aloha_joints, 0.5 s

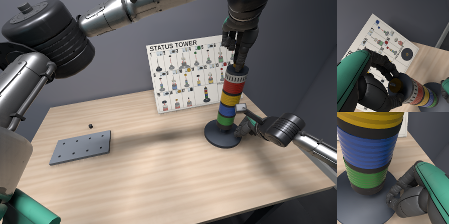R joints 67 32 -74 94 34 -55 79, 593 -6 791, 4 39 -92, 100 -7 1, 0, tips 13 42 123, 17 50 125, 6 45 63, -10 43 56, -22 42 51. L joints 114 27 -85 88 68 -86 66, 599 44 1058, 1 -1 -100, -100 -8 -1, 31, tips 15 -24 124, 24 -69 125, 7 -70 125, -10 -41 64, -21 -39 57. Torso joints 201. Base. Head 25 33. Camera 155 37 1256, 66 35 -67, 41 -91 -7
[1.983, 0.464, -1.485, 1.545, 1.181, -1.499, 1.155, 0.32, 0.015, -0.024, 0.124, 0.024, -0.069, 0.125, 0.007, -0.070, 0.125, -0.010, -0.041, 0.064, -0.021, -0.039, 0.057, 1.175, 0.558, -1.291, 1.634, 0.594, -0.961, 1.377, 0.00, 0.013, 0.042, 0.123, 0.017, 0.050, 0.125, 0.006, 0.045, 0.063, -0.010, 0.043, 0.056, -0.022, 0.042, 0.051, 0.201, 0.000, 0.000, 0.000, 0.430, 0.572]

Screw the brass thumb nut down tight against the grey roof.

[2.013, 0.253, -1.537, 1.330, 1.138, -1.815, 1.633, 0.22, 0.015, -0.027, 0.124, 0.024, -0.065, 0.125, 0.007, -0.063, 0.125, -0.010, -0.040, 0.066, -0.021, -0.039, 0.059, 1.163, 0.549, -1.303, 1.607, 0.586, -0.948, 1.375, 0.00, 0.018, 0.063, 0.114, 0.022, 0.028, 0.114, 0.006, 0.045, 0.063, -0.010, 0.043, 0.056, -0.021, 0.042, 0.051, 0.201, 0.000, 0.000, 0.000, 0.429, 0.572]
